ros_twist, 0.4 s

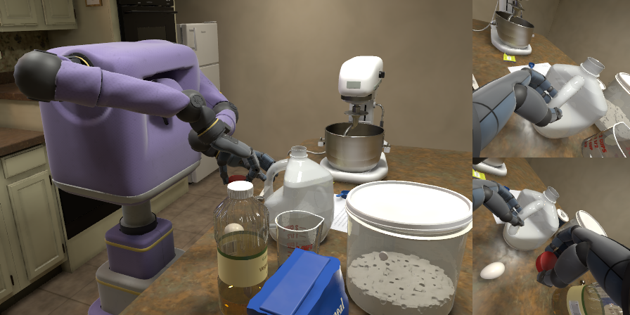R 512 -230 1107, 0 1 -100, 93 38 1, 34, tips 17 11 106, 26 61 107, 7 61 107. L 533 -102 1071, 77 -40 -50, -38 -91 16, 20, tips 17 -23 105, 26 -58 106, 7 -58 106. Camera 890 -1024 1451, -41 85 -32, 91 42 -3

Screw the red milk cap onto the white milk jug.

right_twist: {linear: {x: 0.080, y: 0.109, z: 0.169}, angular: {x: 0.00, y: 0.01, z: 0.26}}
right_gripper: {position: 0.019}
right_thumb: {thumb_x: 0.000, thumb_y: 0.000, thumb_z: 0.000}
right_index: {index_x: 0.000, index_y: 0.000, index_z: 0.000}
right_middle: {middle_x: 0.000, middle_y: 0.000, middle_z: 0.000}
left_twist: {linear: {x: 0.000, y: 0.000, z: 0.000}, angular: {x: 0.00, y: 0.00, z: 0.00}}
left_gripper: {position: 0.005}
left_thumb: {thumb_x: 0.000, thumb_y: 0.000, thumb_z: 0.000}
left_index: {index_x: 0.000, index_y: 0.000, index_z: 0.000}
left_middle: {middle_x: 0.000, middle_y: 0.000, middle_z: 0.000}
